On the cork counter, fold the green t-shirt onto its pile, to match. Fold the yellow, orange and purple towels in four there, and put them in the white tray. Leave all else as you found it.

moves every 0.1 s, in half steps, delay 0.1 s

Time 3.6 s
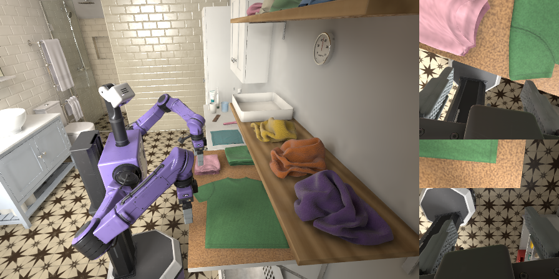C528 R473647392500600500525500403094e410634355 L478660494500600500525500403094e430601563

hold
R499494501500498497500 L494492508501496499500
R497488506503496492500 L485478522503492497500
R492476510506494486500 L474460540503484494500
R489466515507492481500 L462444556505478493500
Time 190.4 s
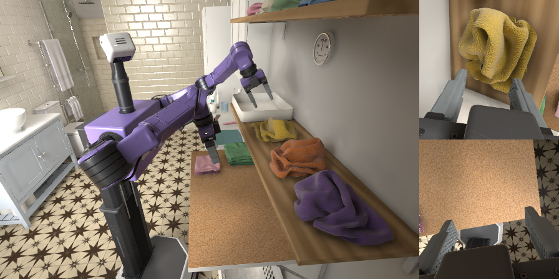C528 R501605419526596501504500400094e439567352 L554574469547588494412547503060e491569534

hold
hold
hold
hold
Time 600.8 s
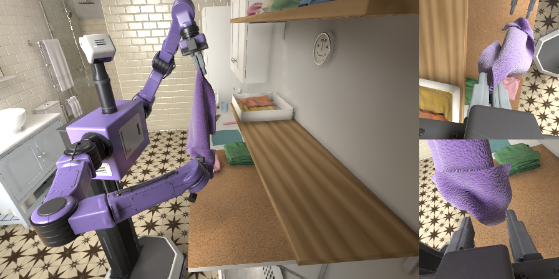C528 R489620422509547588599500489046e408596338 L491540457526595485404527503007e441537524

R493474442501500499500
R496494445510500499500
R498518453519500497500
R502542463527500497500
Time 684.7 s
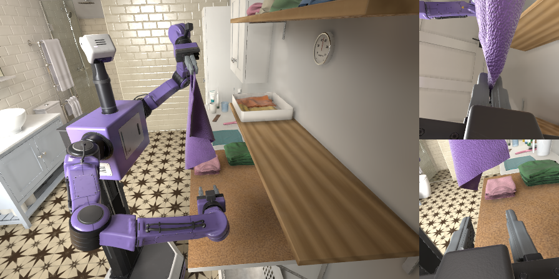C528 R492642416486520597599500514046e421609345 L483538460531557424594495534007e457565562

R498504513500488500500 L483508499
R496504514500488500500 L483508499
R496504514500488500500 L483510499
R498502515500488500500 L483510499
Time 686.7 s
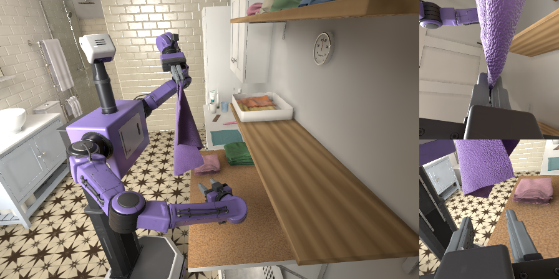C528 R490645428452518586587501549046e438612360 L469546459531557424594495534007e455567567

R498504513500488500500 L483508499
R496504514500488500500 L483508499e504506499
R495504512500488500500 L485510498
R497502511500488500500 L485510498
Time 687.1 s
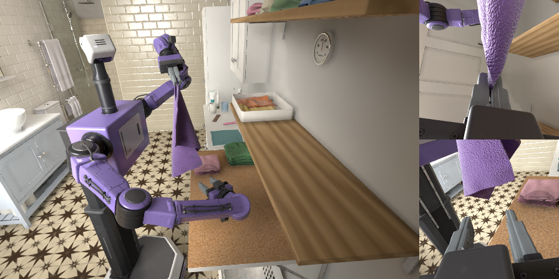C528 R489646430445518581583501556046e442613364 L465548459531557424594495534007e456568567

R498502513500490500500 L483510499
R498502513500490500500 L483508499
R498502513501488499500 L483510499
R498502513501488499500 L483510499
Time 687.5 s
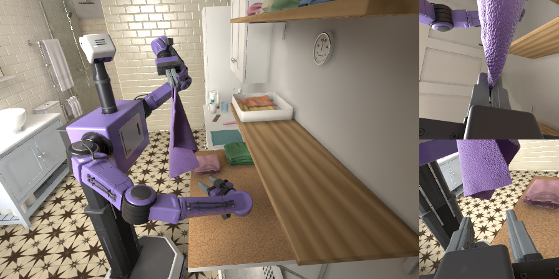C528 R489647432439518577579501562046e445613368 L463550459531557424594495534007e456569568

R498502510500490500500 L487508501
R500502508501492501500 L490504501
L493502501
R499502501500498500500
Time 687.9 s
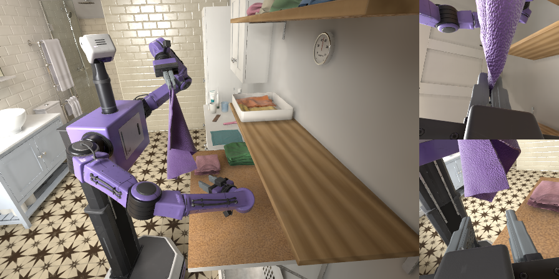C528 R489647434435518574575500566046e447613371 L461551459531557424594495534007e456569568

hold
hold
hold
hold
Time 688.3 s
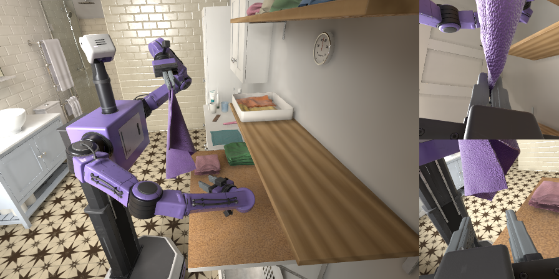C528 R488647434434518573574500567046e447613372 L460551459531557424594495534007e455569568

L500500500
hold
hold
hold
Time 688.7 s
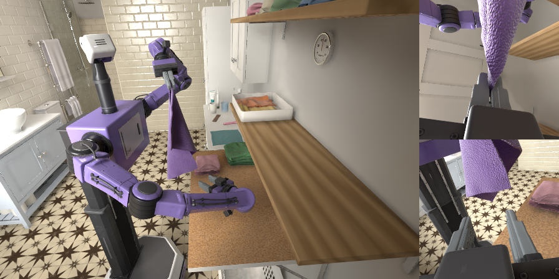C528 R489647434434518573574500567046e447613372 L460551459531557424594495534007e456569568

hold
hold
hold
hold
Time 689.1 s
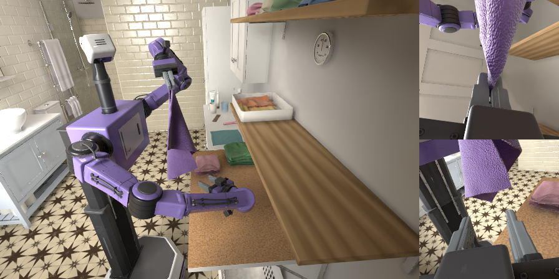C528 R489647434434518573575500567046e447613372 L460551459531557424594495534007e456569568

hold
hold
hold
hold
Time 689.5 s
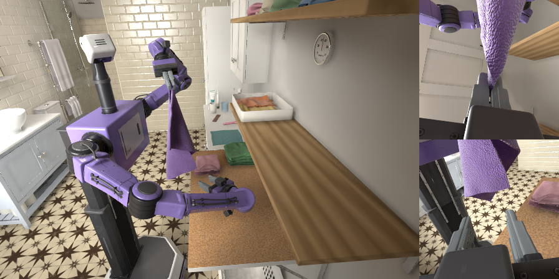C528 R489647434434518573575500567046e447613372 L460551459531557424594495534007e456569568

hold
hold
hold
hold
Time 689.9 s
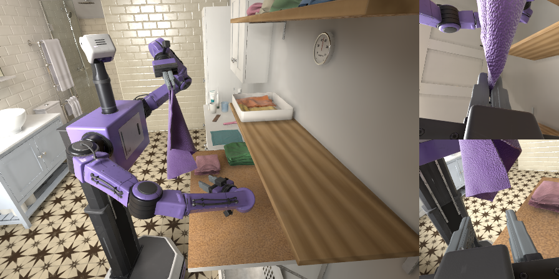C528 R489647434434518573575500567046e447613372 L460551459531557424594495534007e456569568

hold
hold
hold
hold
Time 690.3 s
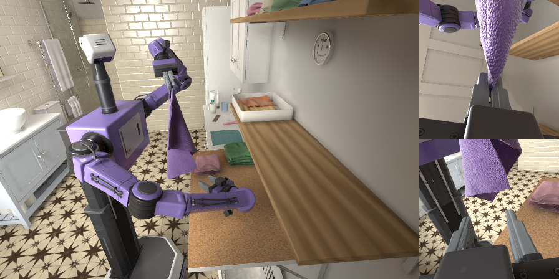C528 R489647434434518573575500567046e447613372 L460551459531557424594495534007e456569568

hold
hold
hold
hold
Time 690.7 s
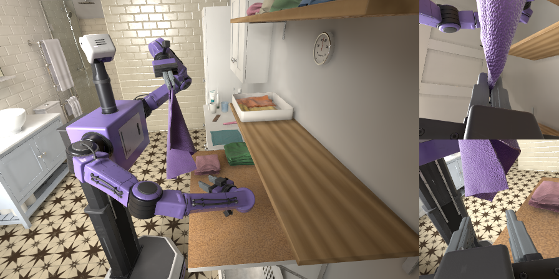C528 R489647434434518573575500567046e447613372 L460551459531557424594495534007e456569568

hold
hold
hold
hold
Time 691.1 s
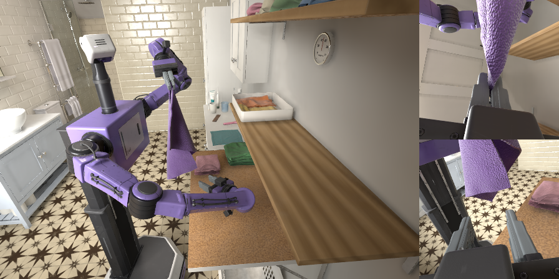C528 R489647434434518573575500567046e447613372 L460551459531557424594495534007e456569568

hold
hold
hold
hold
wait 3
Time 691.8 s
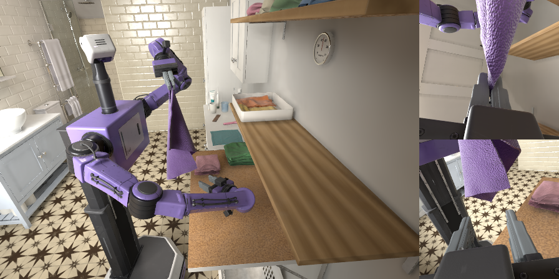C528 R489647434434518573575500567046e447613372 L460551459531557424594495534007e456569568

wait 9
R497498506500498500500 L497500500
R495498512500496500500 L494500503
R492498518500492500500 L490498504
R489498523500490500500 L488498508
R487498525500488500500 L487498506
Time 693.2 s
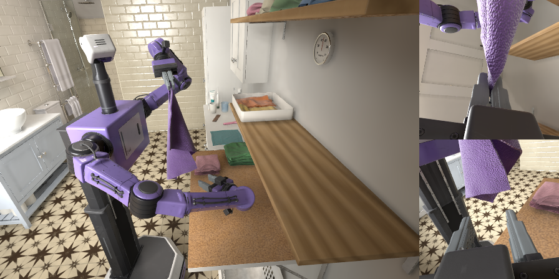C528 R488647436433518572573500568046e448613373 L459551459531557424594495534007e455569568

R489498526500488500500 L487500506
R489498526500490500500 L486500505
R489498526500490500500e509508519 L487500506
R489498526500490500500 L487500506
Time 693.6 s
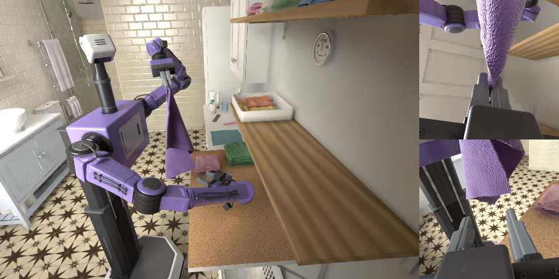C528 R486647441427518566568500574046e450613377 L457551460531557424594495534007e454569569

R487498525501488501500 L487500506
R489498526501488501500 L487500506
R489498526500488500500 L487500506
R489498526500490500500 L487500506
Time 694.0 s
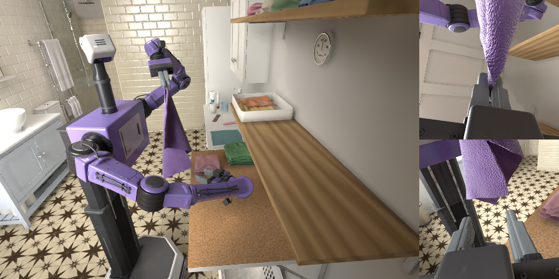C528 R483646445423517561562500578046e452614381 L455551461531557424594495534007e454569570

R487498525500490500500 L487500506e490494509
R487500525500490500500 L486500505e484490512
R487498525500488500500 L486500505e482490513
R490498525500488500500 L487498506
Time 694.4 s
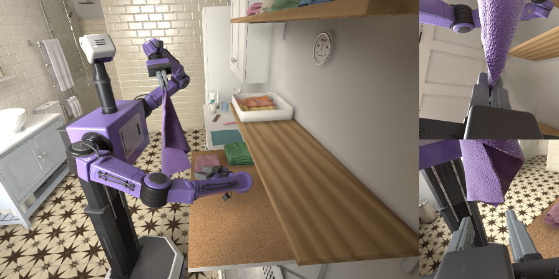C528 R481646450419517556557500582046e453614385 L452552462531557424594495534007e452567572

R489498526500488500500 L487498506
R490500525500490500500 L487500506
R489498526500490500500 L487500506
R489498526500490500500 L487500506
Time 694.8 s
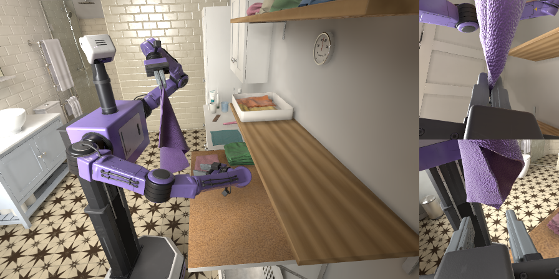C528 R480646454415517551551500586046e454614389 L450551464531557424594495534007e451567573

R489498523500490500500 L487500506
R490498522500490500500 L488500505
R493498517 L491498502
R495500510500496500500 L496498501
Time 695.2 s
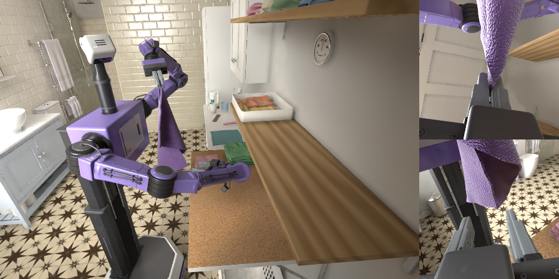C528 R478646458412517545546500589046e455614394 L448552465531557424594495534007e450567574

hold
L499500499
R500500500
hold
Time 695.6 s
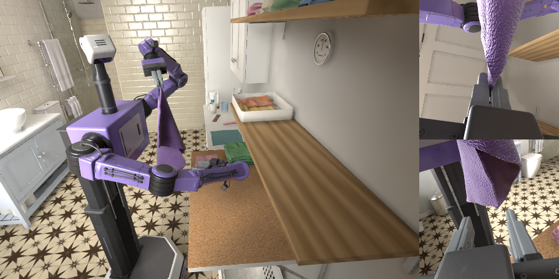C528 R477646459412517544544500590046e456614395 L448551465531557424594495534007e450567574

hold
hold
hold
hold
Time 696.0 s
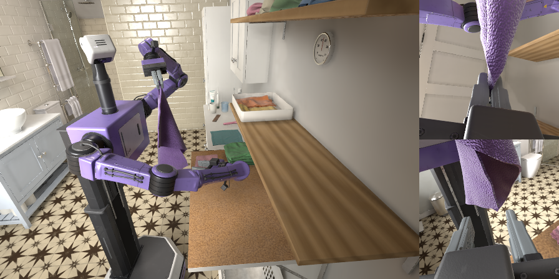C528 R477646460412517544544500590046e456614395 L448551465531557424594495534007e450567574

hold
hold
hold
hold
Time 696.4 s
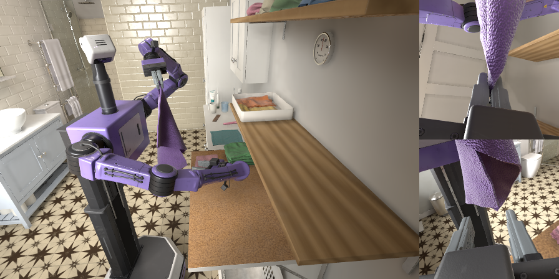C528 R477646460412517544544500590046e456614395 L448551465531557424594495534007e450567574

hold
hold
hold
hold
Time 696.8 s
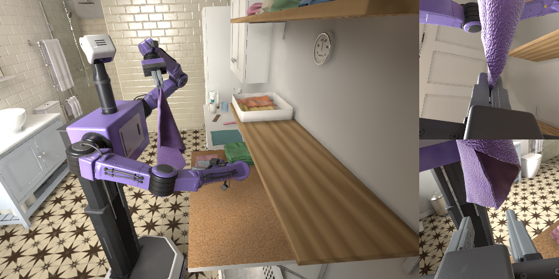C528 R477646460412517544544500590046e456614395 L448551465531557424594495534007e450567574

hold
hold
hold
hold
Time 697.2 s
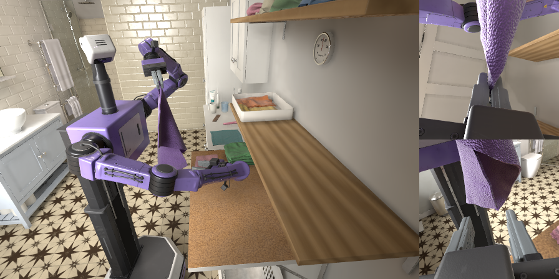C528 R477646460412517544544500590046e456614395 L448551465531557424594495534007e450567574

hold
hold
hold
hold
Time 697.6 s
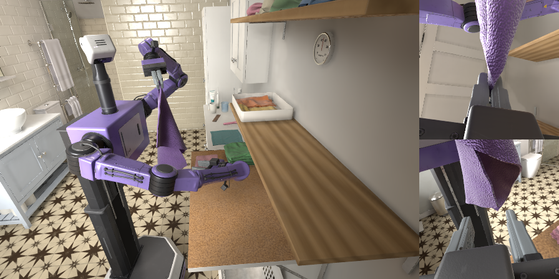C528 R477646460412517544544500590046e456614395 L448551465531557424594495534007e450567574

hold
hold
hold
hold
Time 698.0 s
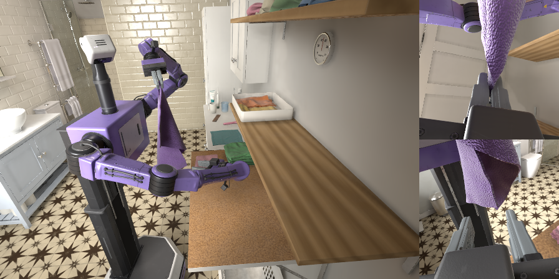C528 R477646460412517544544500590046e456614395 L448551465531557424594495534007e450567574

hold
hold
hold
hold
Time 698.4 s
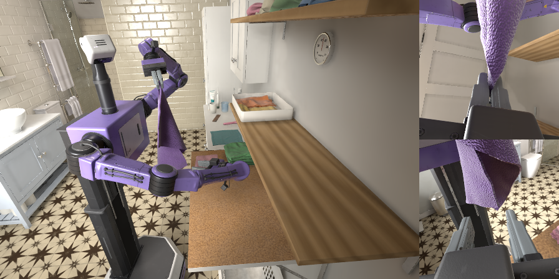C528 R477646460412517544544500590046e456614395 L448551465531557424594495534007e450567574

hold
hold
hold
hold
hold
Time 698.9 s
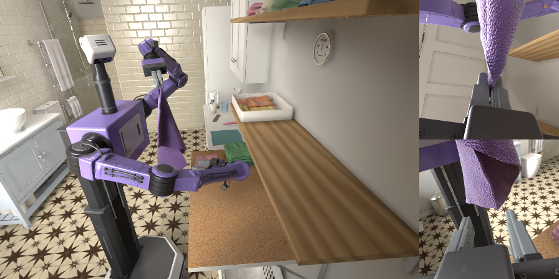C528 R477646460412517544544500590046e456614395 L448551465531557424594495534007e450567574

hold
hold
hold
hold
hold
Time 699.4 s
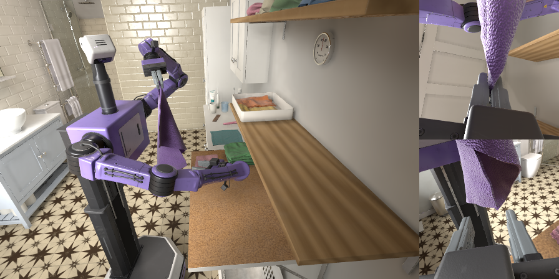C528 R477646460412517544544500590046e456614395 L448551465531557424594495534007e450567574

hold
hold
R493500504501500499495
R487500509500500497500
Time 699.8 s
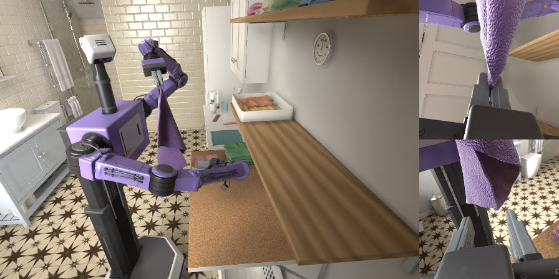C528 R477646460412517544545500590041e456614395 L448551465531557424594495534007e450567574

R477502516499500496500
R472504520497500494500
R469504522497500494500
R469504522497500494500
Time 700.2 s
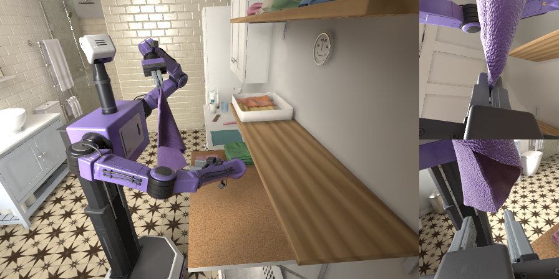C528 R472646463412520543544500590041e455614391 L447551465531557424594495534007e450567574

R469504522497500494500
R466504522497500494500e494510484
R468506521
R466506519
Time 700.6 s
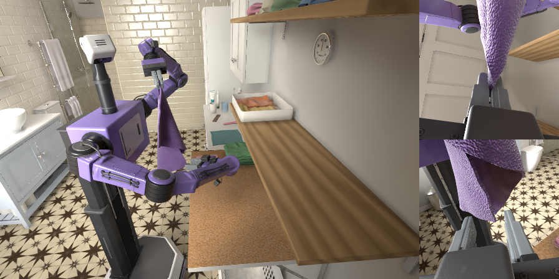C528 R467647467413524543544500590041e454615389 L448551465530557424594495534007e450567574

R465508518
R467508517
R471508513
R477506510
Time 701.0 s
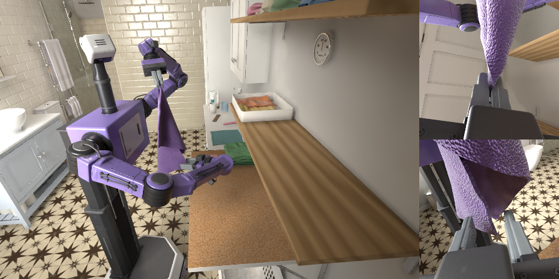C528 R461648470413524543544500590041e453617387 L448551465531557424594495534007e450567574

R487504506
R493502504
hold
hold
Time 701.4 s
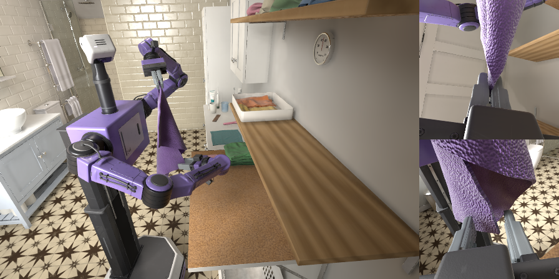C528 R459649471413524543544500590041e452617386 L447551465531557424594495534007e450567574

hold
hold
hold
hold
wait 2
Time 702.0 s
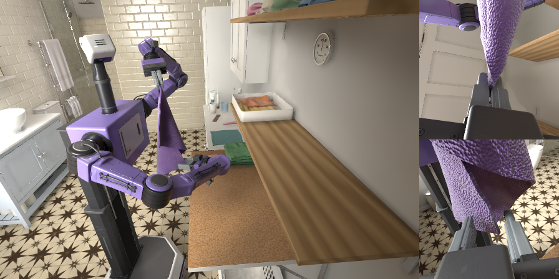C528 R459649471413524543544500590041e452618386 L448551465531557424594495534007e450567574

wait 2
R500500500499500499492
R501500504
R500500508500500500492
R497502511
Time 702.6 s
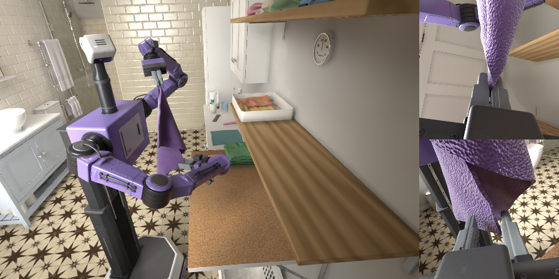C528 R459649471413525543544500590025e453617386 L448551465531557424594495534007e450567574

R495502510500500500492
R495502507
R497500503500500500493
hold
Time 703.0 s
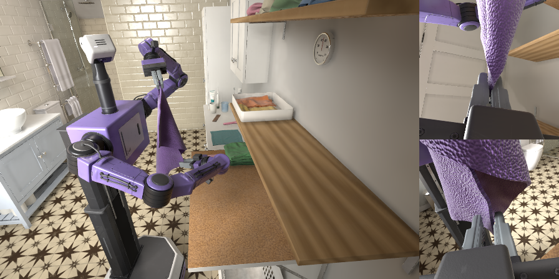C528 R459649473413524543544500590017e453618387 L448551465531557424594495534007e450567574

R500500500500500500497
hold
R500500500500500500497
hold
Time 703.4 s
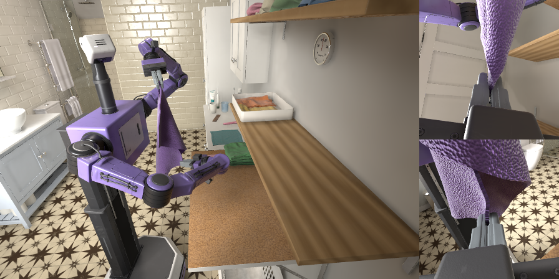C528 R458649473413524543544500590004e453618387 L448551465531557424594495534007e450567574

hold
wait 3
R502498496500504500500 L503500503501496504500
R500498492499508499500 L507500505500490508500
R501496483499514499500 L512500505501482513500
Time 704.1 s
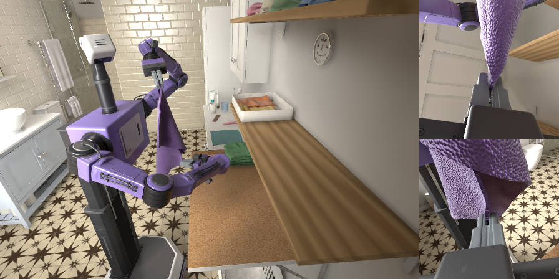C528 R458649473413524543545500589003e453618387 L448552465531557424594496535007e450567574

R500494479499518499500 L515500505501476516500
R503494476500520497500 L517502507500472518500
R503494476500522497500 L517502507499472520500
R504494475499522499500 L518502508500472518500
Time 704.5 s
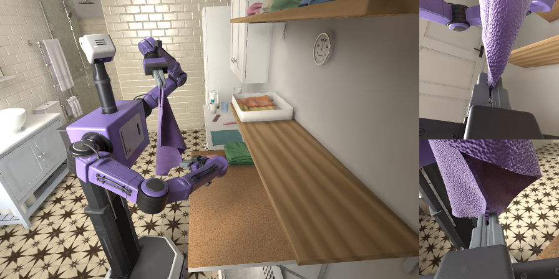C528 R459649469418526551553500585003e450617379 L450552466535560428589504546007e449565573

R503494476499522499500e469504447 L519502510500472518500
R504494475499522499500 L518500508499472517500
R503494476499522499500 L518502508499470517500
R504494475499522499500 L517502509500470518500
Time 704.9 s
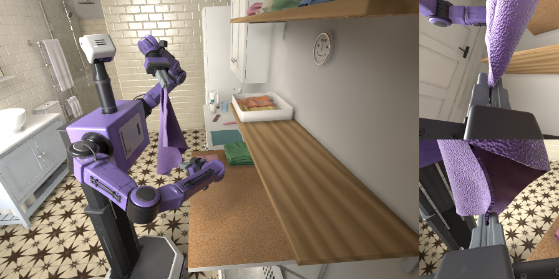C528 R459648465426527562564500577003e445617370 L454552467539564434578514561007e448562572

R503494476499522499500 L517502509500472518500
R504494475499522499500 L517500509499472520500
R504494475497522500500 L517502509499472520500
R504494475499522499500 L517502509500472518500
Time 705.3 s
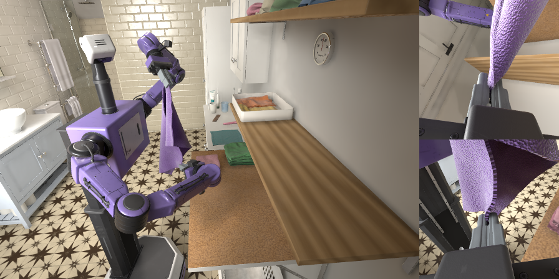C528 R460647460437528572575500566003e437616360 L457552469543569442562524574007e447559571

R504496475499522499500 L517502509500472518500
R504496475499522499500 L517502509499472517500
R504494475499522499500 L515502508499470517500
R504494475497522500500 L517502509499470517500
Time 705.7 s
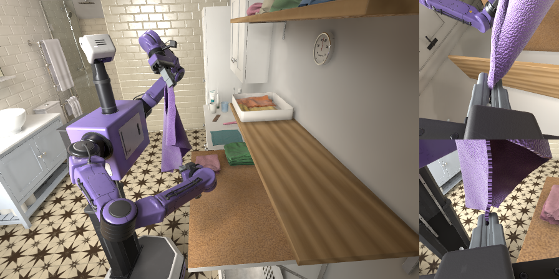C528 R461646456446530579582500557003e432615354 L460553471544574449548529583006e446557570

R506492476496522498500 L518502508499470517500
R508492476496522498500 L519502510499470514500
R510490478494522497500 L521504508499470514500
R508492479494520500500 L519504510499470514500
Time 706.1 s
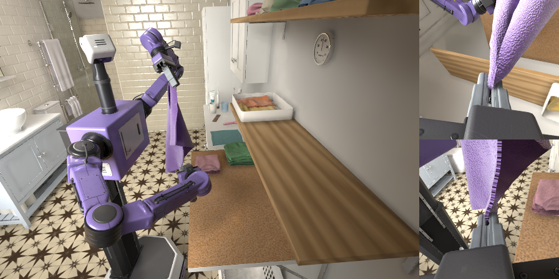C528 R462645452457532584589500545003e425613349 L463553472545578456529534590006e445554568

R510490481493520498500 L518504508499470514500
R510490481494520500500 L518502508499470514500
R508490479493522498500 L518504508499468514500
R508492479493522498500 L518502508498468513500
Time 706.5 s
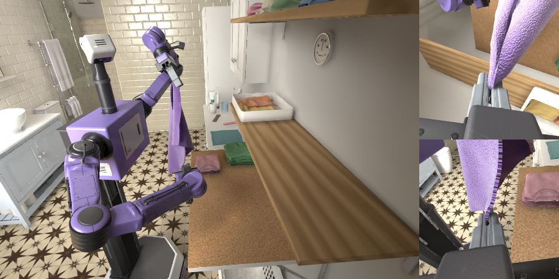C528 R464643448470536588595501532003e418609343 L467554474545582465506536593006e445551565

R508490479493522498500 L518504508498468513500
R508490479494520500500 L518504508498470513500
R510492478494520500500 L519504510499470514500
R510492478494520500500 L519502510499470514500
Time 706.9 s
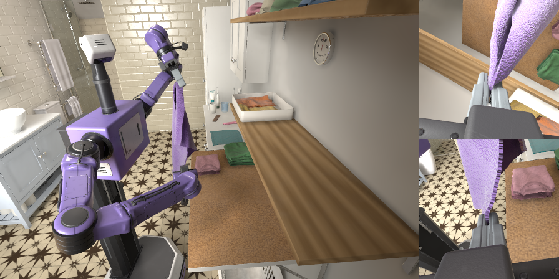C528 R465641444480540590598501521003e413607341 L470555475545585472488537592006e444550563

R510490478493522498500 L518502508499470514500
R508490476492522500500 L517502507499470514500
R507490478493522498500 L517504507498468513500
R508492476493520498500 L518502508498468513500
